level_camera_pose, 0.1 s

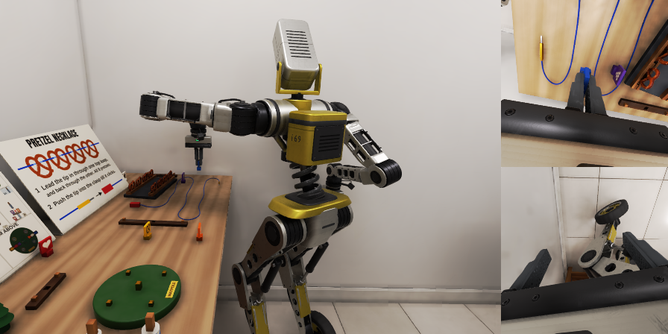R 398 547 1194, 2 100 1, 27 0 -96, 110. L -221 329 1203, 0 100 -1, -100 0 -5, 5. Base. Camera 1208, 1 27 96, 100 -4 0
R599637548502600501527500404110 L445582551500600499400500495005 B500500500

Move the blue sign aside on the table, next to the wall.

L447582563500600500400500496000
